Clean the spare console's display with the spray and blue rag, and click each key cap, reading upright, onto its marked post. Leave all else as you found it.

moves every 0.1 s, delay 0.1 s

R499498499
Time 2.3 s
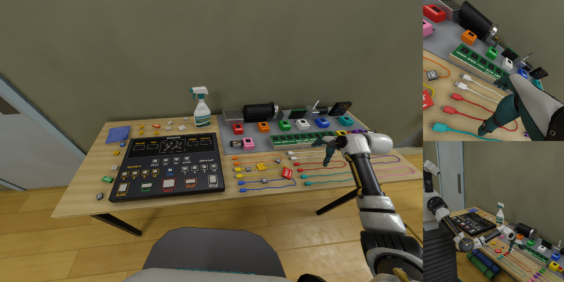C548 R631638355500600500505500600096t515488623i521606624m504606625r487607622l472604602e605604256

Rt500499499i500502499
Rt500492497i500509496m500505498r500503499
Rt498485492i500517490m500513493r500510495l499505497
Rt499481487i500522484m500520486r500515490l499511492
Rt500484487i500517488m500514489r500516488l498517485
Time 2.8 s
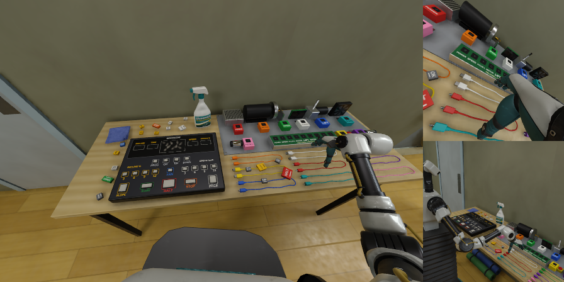C548 R631638355500600500505500600096t514477618i521616620m504615621r487613619l471607600e605604256

Rt500491492i500510490m500510491l499513488
Rt501495496i500504495m500506495r500508493
Rt501498498r500506495l499504495
Rl499503496
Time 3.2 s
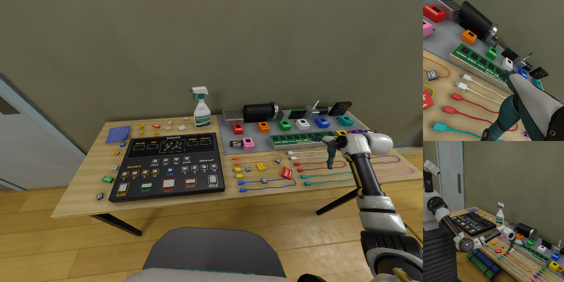C548 R631638355500600500505500600096t514465608i521630608m504629610r487627608l470622588e605604256

R498489500
R497476500500500501500
R488473501501498508500
R474485503501495518500
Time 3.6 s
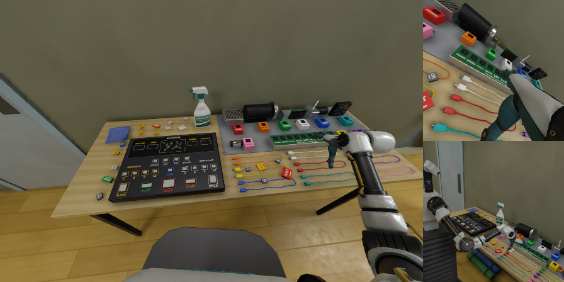C548 R631634355500600500505500600096t515463607i521630607m504630608r487631604l470623586e606603257

R463499505502493526500
R457508506503493531500
R455509506504495533500
R455506506505496535500
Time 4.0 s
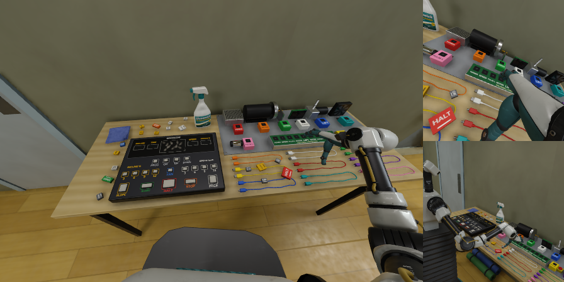C548 R617632357469595501497498600096t515463607i521630607m504630608r487631604l470623586e607601258

R458499506506498535500
R462492506507500536500
R467486507508502537500
R473480508508503538500
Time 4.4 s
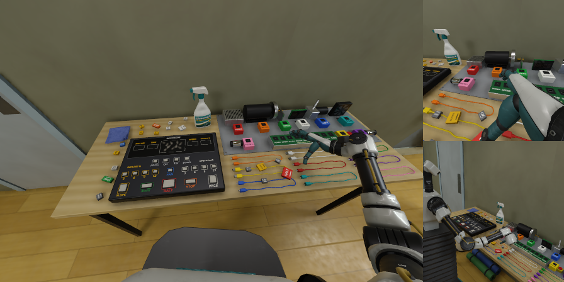C548 R597631360424565507498487599096t515463607i521630607m504630608r487631604l470623586e605603258

R480475509508505538500
R488471510508507537500
R495472509508508533500
R500476507506507527500
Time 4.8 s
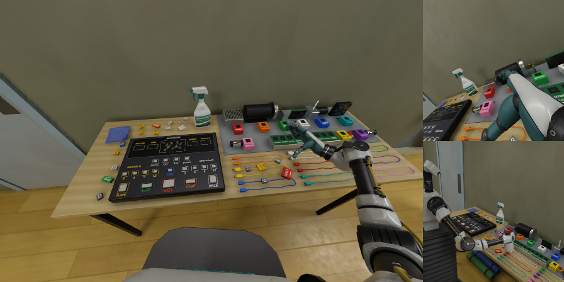C548 R590622364404525516511480597096t515463607i521630607m504630608r487631604l470623586e604604259

R501484504504505518500
R500491501
hold
hold
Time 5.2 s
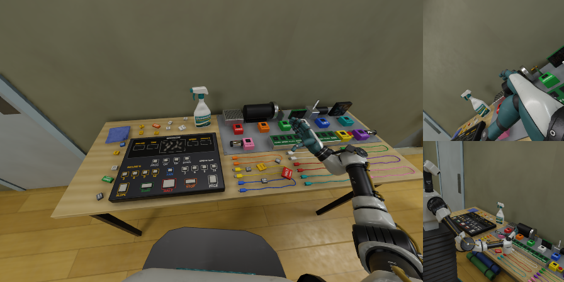C548 R590614367403497524524478595096t515463607i521630607m504630608r487631604l470623586e602605260

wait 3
R498498498
R497497498
hold
hold
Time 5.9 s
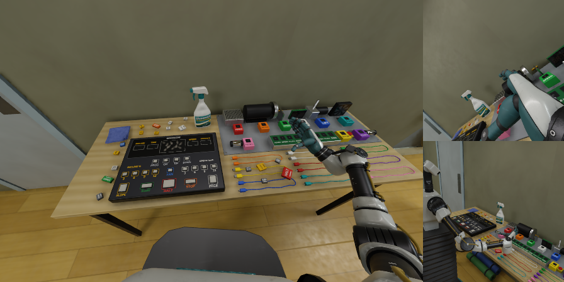C548 R590614366403497524524478595096t515463607i521630607m504630608r487631604l470623586e603605260

hold
B500499502
B502497509
B506493521
B509489534
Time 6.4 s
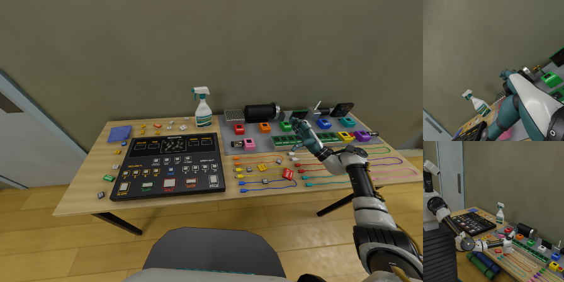C548 R590614367403497524524478595096t515463607i521630607m504630608r487631604l470623586e603605259

B512486546
B515483556
R499499501 B517480563
B519478570
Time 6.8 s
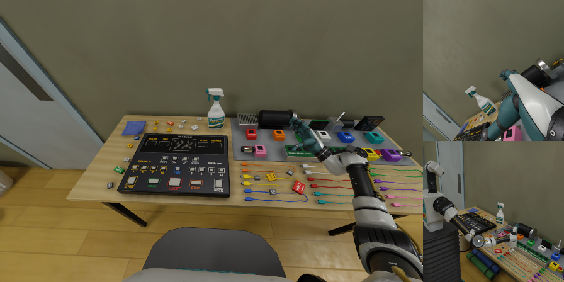C548 R590614367403497524524478595096t515463607i521630607m504630608r487631604l470623586e602605257

B520478574
B520478575
B520477576
B519478573
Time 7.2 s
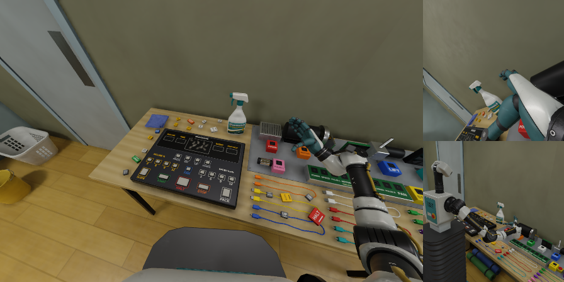C548 R590614366403497524524478595096t515463607i521630607m504630608r487631604l470623586e602605259

B518479567
B516481561
B514484553
B511487542
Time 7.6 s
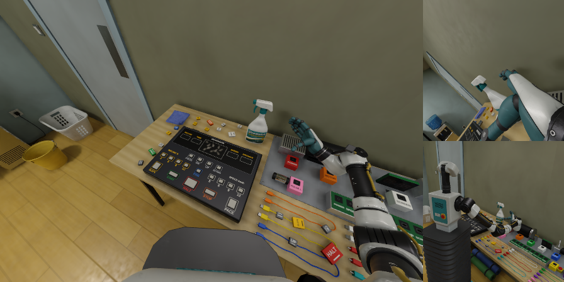C548 R590614366403497524524478595096t515463607i521630607m504630608r487631604l470623586e602605256

B508491530
B504495518
hold
hold
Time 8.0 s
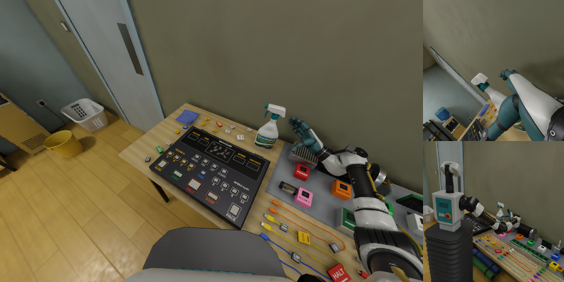C548 R590614366403497524524478595096t515463607i521630607m504630608r487631604l470623586e602605258

hold
hold
hold
R491497509500499500500
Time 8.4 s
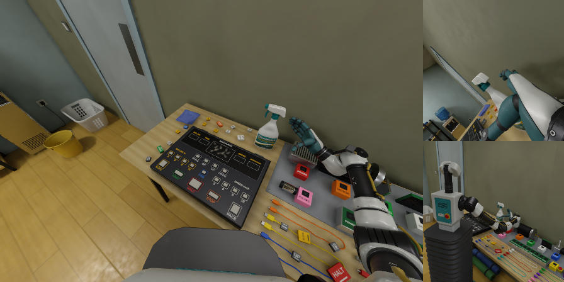C548 R590614366403497524524478595096t515463607i521630607m504630608r487631604l470623586e603605260

R482496517500498500500
R472494527500498500500
R467493533500497500500
R463492536500496500500
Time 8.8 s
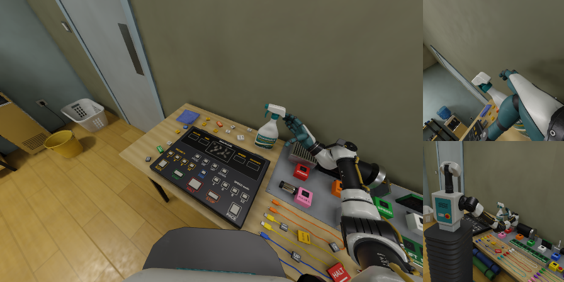C548 R583613374402497522522478595096t515463607i521630607m504630608r487631604l470623586e598606265

R463492534500495500500
R467492527500495500500
R473492519500495499500
R478493512500496499500
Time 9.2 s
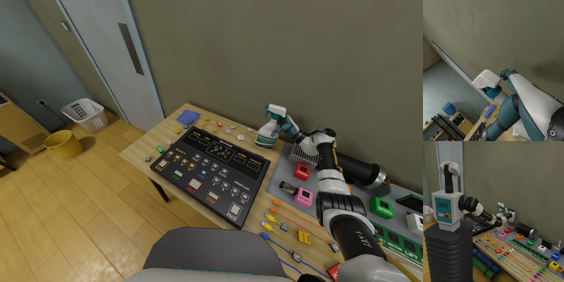C548 R569610387401497514514479597096t515463607i521630607m504630608r487631604l470623586e586603283

R482493508500497500500
R488494504
R492494502500499500500
hold
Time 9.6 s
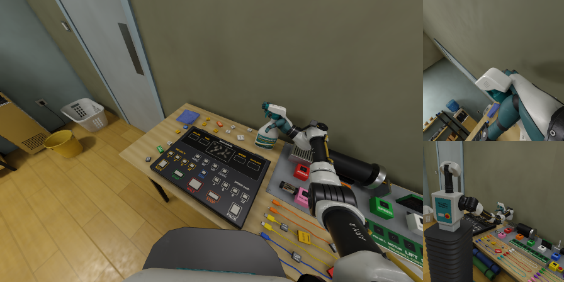C548 R564609390401496511511479597096t515463607i521630607m504630608r487631604l470623586e584602286

hold
hold
Rt504505508i502495506m500495507r498495506l496494507
Rt504516514m500492507r499489508l499491510
Rt498522513i501490507m499487506r498485508
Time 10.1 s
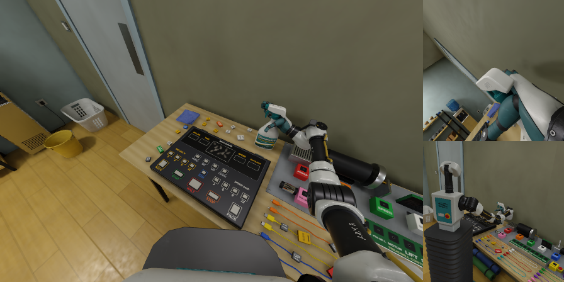C548 R563608390401497511511479597096t518470615i522628610m504628612r486628608l467619590e583602287

Rt495523507i499486507m499485505r498484507l500488509
Rt496519505i499487507m500487505r495484506l495486509
Rt498508502i499489506m500489505r497483504l495486508
Rt497495499i500489505m500489504r499483503l496485507
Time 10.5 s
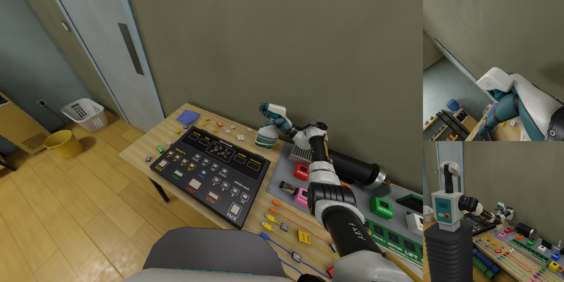C548 R563608390401497511511479597096t514492624i522614618m503612618r483610616l466606601e583602287

Rt500491497i500487504m500488503r501484502l497484505
Rt504493498i499487504m500488503r502484501l500485504
Rt505497499i499490502m500488502r502484499l503486503
Rt506498500m500488502r502484498l505487502
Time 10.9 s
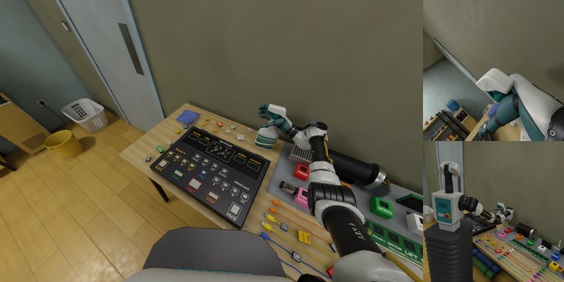C548 R564609390401497511511479597094t515487623i521597625m503596624r483585619l462584609e583602287

Rt502501500m501488501r502485497l506487501
Rt498502500m501488501r502485496l506487500
Rt496502500m501488500r502486495l506487499
Rt496500500i500500501m500492500r502486494l505487498
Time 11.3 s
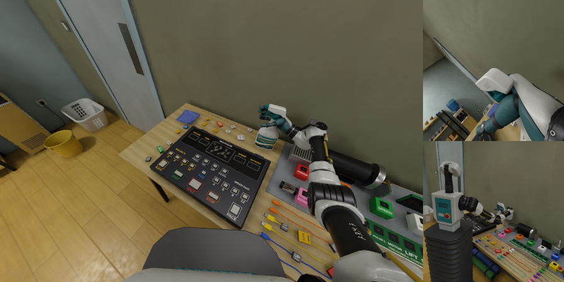C548 R563609390401497511511479597085t518488623i521593625m504582625r486568616l469569611e583602287

Rt498500500r502487493l505487497
Rr502488492l505487496
Rr502489492l505488495
Rr501490491l505488494
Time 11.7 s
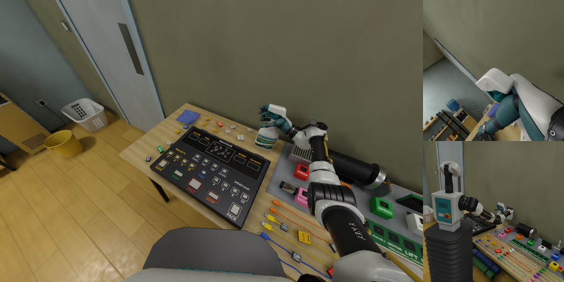C548 R563608390401497511511479597080t515488623i521593626m504574625r489548606l476550607e583602287

Rr501490490l504489493
Rr500491490l504489492
Rr501492489l504490491
Rr501493489l504492492
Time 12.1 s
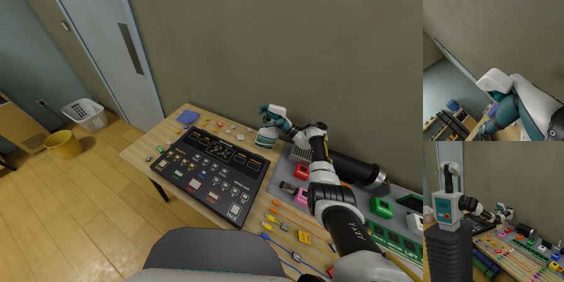C548 R563608390401497511511479597080t515489623i521593626m504574625r490537595l480537599e583602287

Rr502494489l504496493
Rr501495489l503498495
Rr501496489l503499496
Rr500498490l502499496
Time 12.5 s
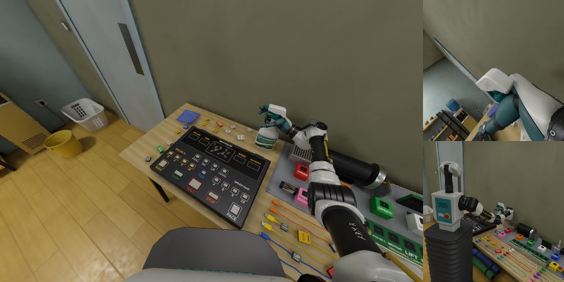C548 R563608390401497511511479597080t514489623i521593626m504574625r491529581l482528589e583602287

Rr500498490l502500496
Rr500498489l502500496
Rt499503500r500498489l502500496
Rt498506501r499498489l502501496
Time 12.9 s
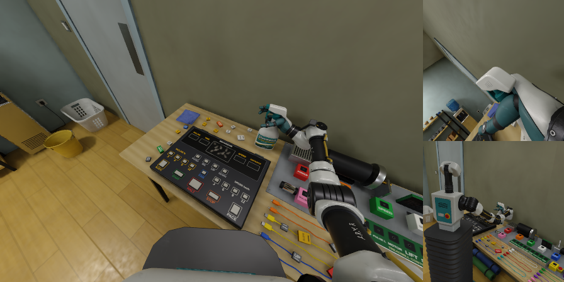C548 R563608390401497511511479597080t514489623i521593626m504574625r492527575l482527583e583602287

Rt496506501r499498489l502501496
Rt496503500r499498489l503501496
Rt498500500l503501495
Rt501499500r499499490
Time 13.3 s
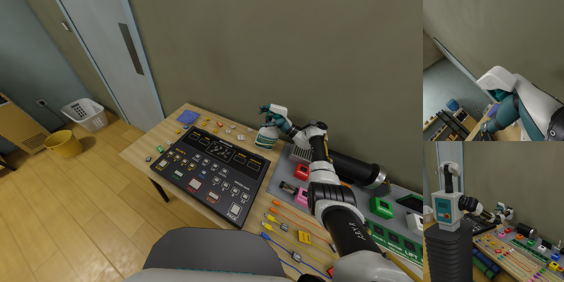C548 R563608390401497511511478597075t511494623i521593626m504574625r492526573l482527579e583602287

hold
Rt502500500l502500494
R499496498t502500500
R499491498t502500500
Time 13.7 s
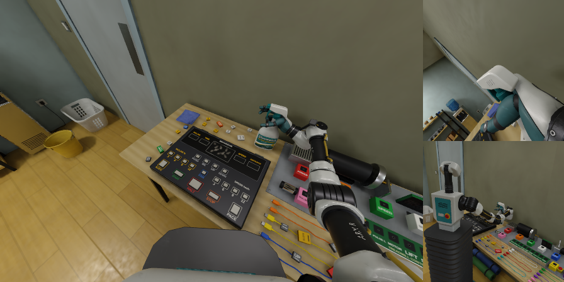C548 R563608390401497511511478597076t512493623i521593626m504574625r492526573l482528577e583602287

R499481499
R499472499t500501500l504500496
R498462498t499501500l504500496
R498458496500499497500
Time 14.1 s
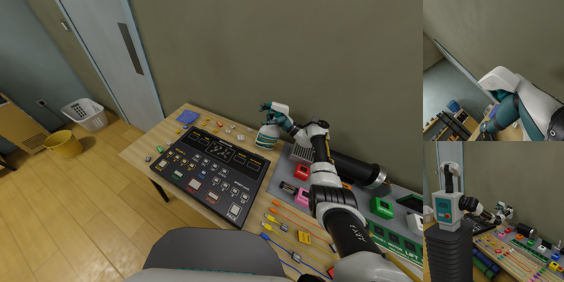C548 R563602389401496511511479597075t513493623i521593626m504574625r491525571l481527576e584603284

R499457489498497490500
R501460481496494482500
R502472473495492476500
R502483470494491473500
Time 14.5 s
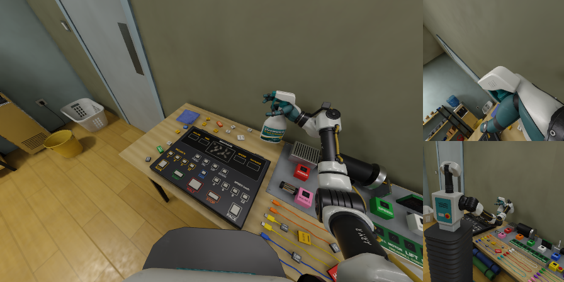C548 R564588385401510505503481598075t513494623i521593626m504574625r491525571l481527575e590602281

R501492469494491472500
R500493469494490472500
R499494469494490471500
R499497470494490471500
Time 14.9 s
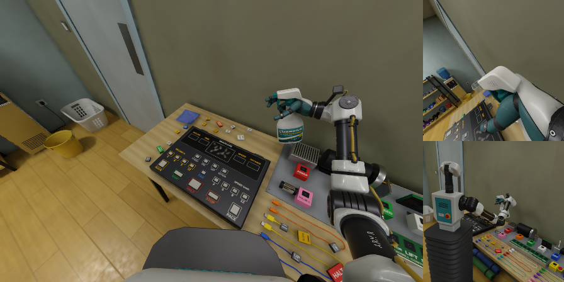C548 R565587372410543491486491599075t513494623i521593626m504574625r491525571l481527576e594599280

R500513473495491475500
R500529479496493479500
R500535487497495487500
R500530494
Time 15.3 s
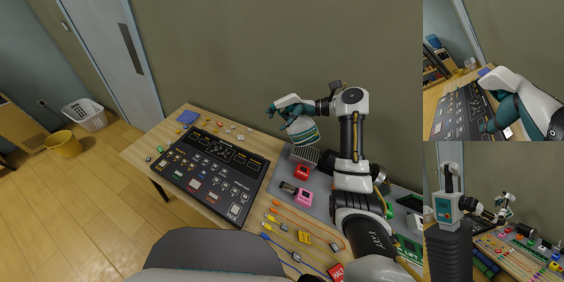C548 R566594363426564480475502597075t513494623i521593626m504574625r491525571l481527576e594600279

R499519498500499496500
R498509499
Rt501500500
hold
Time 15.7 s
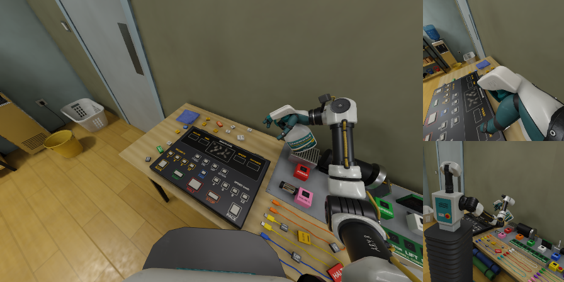C548 R565604362428566477473504596075t513494623i521593626m504574625r491525571l481527576e592604277

R500496499500500495500
hold
R500496499500500495500
R499496499500500495500
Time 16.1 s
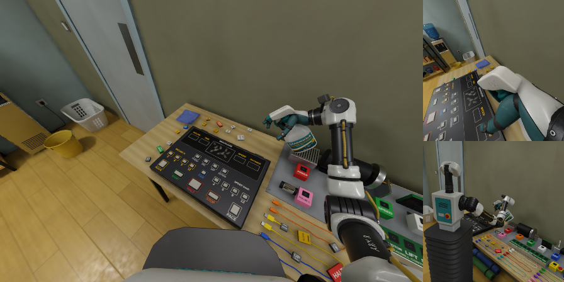C548 R566604362429567477473505596075t513494623i521593626m504574625r491525571l482527576e592604278

hold
hold
hold
R499497498501500496500i500488500m500491501
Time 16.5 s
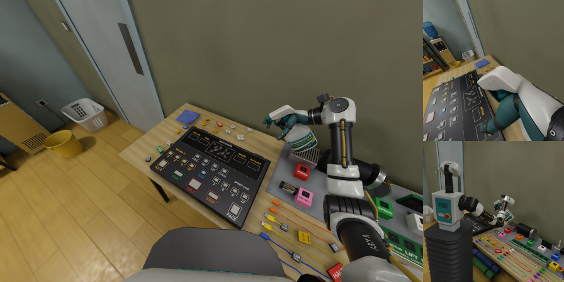C548 R566604362430568477474505596075t513494623i521593626m504574625r491525571l482528576e591604278

Ri501483501m500485495
Ri502483500m500485494
R500496499i502483498m501485493
Ri501483497m501486492
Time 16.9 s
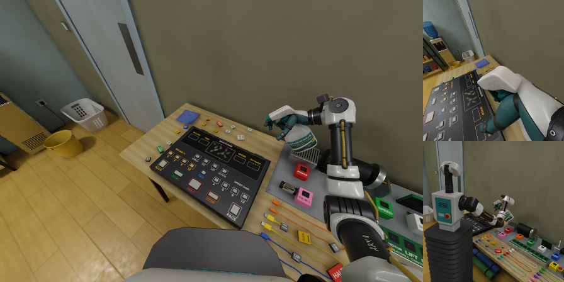C548 R565604362430568478474504596058t513494623i522575626m504559620r491525571l482528576e591604277

Ri500484496m501487491
R499496499500500496500i499484495m500488490
Ri498485494m500489490
Ri498486493m499490489
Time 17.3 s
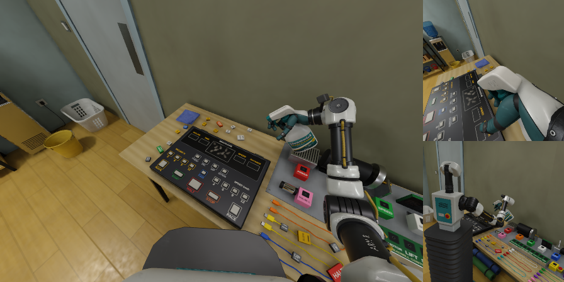C548 R566604362431568478474505596037t514493623i522551620m505540607r491525571l482528576e591604278

Ri498486491m501491488
Rt501500500i498487491m501492488
Rt502500500i498488490m501493488
Rt503500500i498488489m501493487
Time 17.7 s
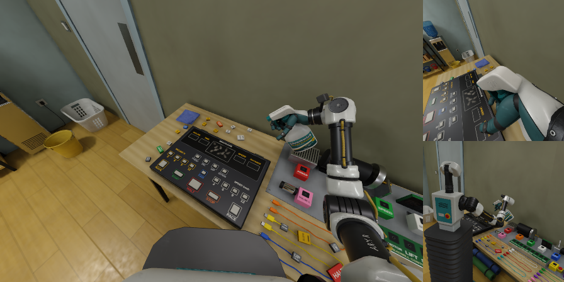C548 R566604362431569478474505596027t514493623i520539612m506531595r491525571l482527576e591604278

Rt503500500i498489489m501494487
Ri499490489m500495487
Ri499490488m499496488
Ri500492489m499498491
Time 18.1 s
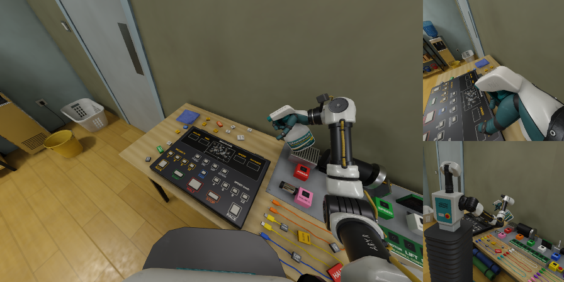C548 R566604362431569478474505596021t517492623i519531603m506525582r491525571l482527576e591604278

hold
hold
Rt505503501i499502498m500499497
Rt507502500m500499496
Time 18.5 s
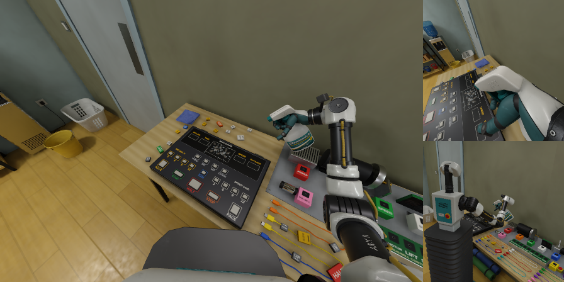C548 R566604362431569478474505596021t518491622i519529599m505524577r491525571l482528576e591604278

Rt507501500
Rt503500500i500500498m500499497
R500494498t497502501
R500483498t491502501i500500498
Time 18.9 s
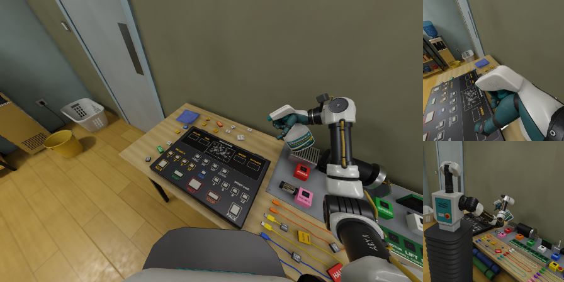C548 R566604362431568478474505596024t523490622i519532598m505524576r491525571l482528576e591604278

R500469500501501498500
R499460507502504503500
R498460515503507508500
R497473523504511514500
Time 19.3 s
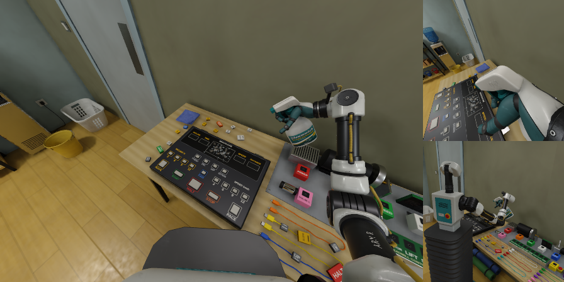C548 R565591365425563482478501598025t515488622i519533597m505524576r491525571l482528576e593599281

R497488528505513518500
R496498530506514520500
R496501530506514520500
R495501530506515520500
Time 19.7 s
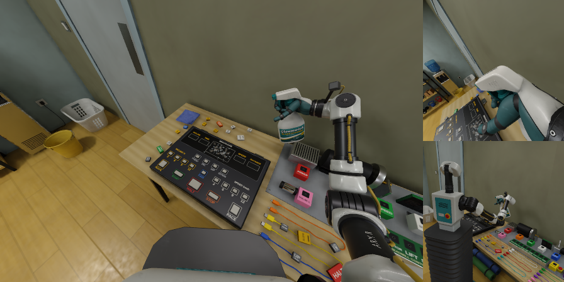C548 R564588376410543498495492600024t516490623i519533597m505524576r491525570l482528576e592601280

R494503530505515520500
R493514527505514519500
R494525523504512516500
R496531514502508509500
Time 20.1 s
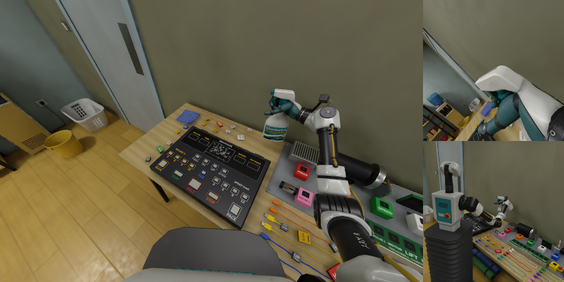C548 R562592389403514518516486598024t516490622i519533597m505524576r491525570l482528576e586606280

R498527505501503503500
R499518499
R499509498
hold
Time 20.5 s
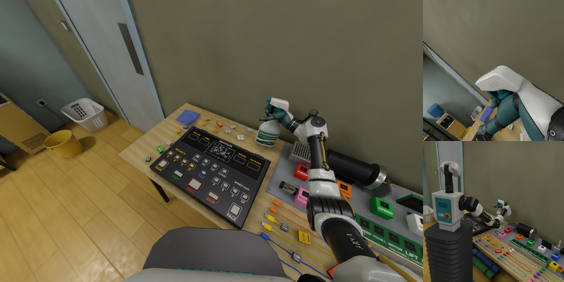C548 R562602392403506523522486597024t516489622i519533597m505524576r491525570l482528576e583609279

hold
hold
hold
R499497498499500499500
hold
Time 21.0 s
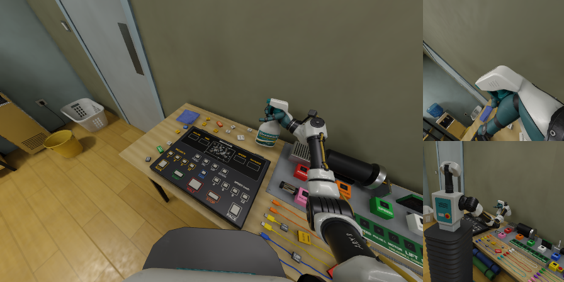C548 R562603392403507523522486597025t515489622i519533598m505524576r491525570l482528576e583609279

hold
hold
R500500499
R500503498
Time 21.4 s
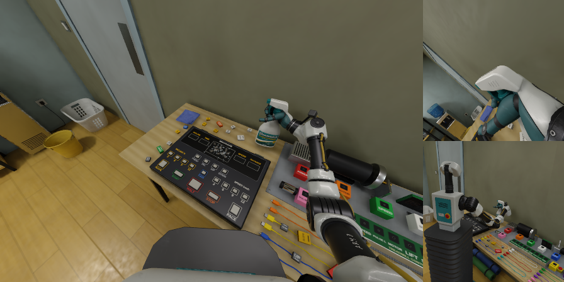C548 R562603392403506523522487597025t515488622i519533598m505524576r491525570l482528576e583609279

R501507498499501499500
R501508497
R501510497
R501509497500500498500
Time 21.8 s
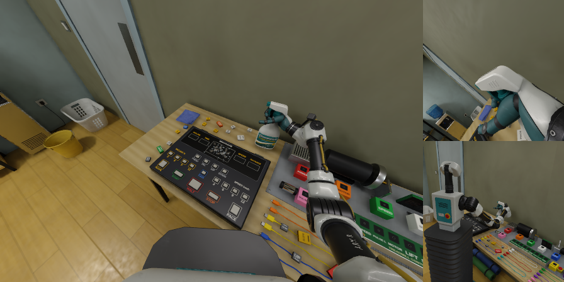C548 R562607392403505524523487597025t515489622i519533598m505524576r491525570l482528576e583609278

R501507498
R500504499
hold
hold
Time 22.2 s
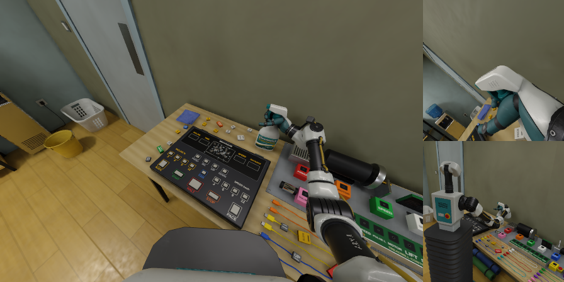C548 R563609392403506524523487596024t516490623i519533597m505524576r491525570l482528576e583609279

R501502499
hold
hold
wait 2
R499503498501500502500t500501500m500499498r500500496l502500498
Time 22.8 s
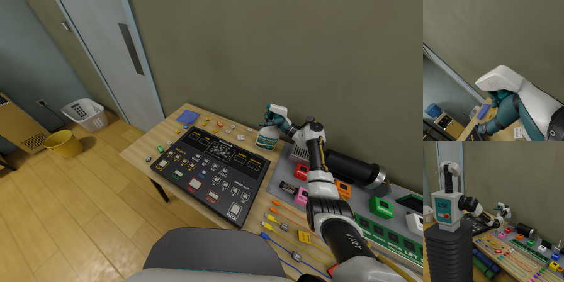C548 R563610392403507524523487596025t516489622i519533598m505524576r491525570l482528576e583609280

Ri500499500m500499500r500499500l500499500
Rt500499499i500502501m500502501r500501501l498501501
R499503499t499496498i501503502m500503502r500502501
Rt498491495i503521515m500513516r499511518l495515517
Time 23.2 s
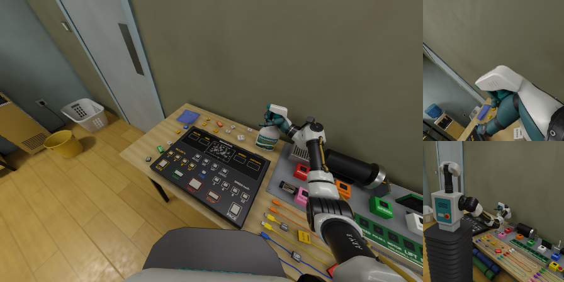C548 R563609392403506524523486596027t517488622i519535599m505526579r492526572l481528577e583609280

Rt501479487i504550528m500554542r497555547l493543533
Rt498476480i502583509m500597527r496575540l490571520
Rt498484485i499577485m499596500r498583510l494577490
R499497498502500502500t501495494i498539483m499552486r501549490l497548479
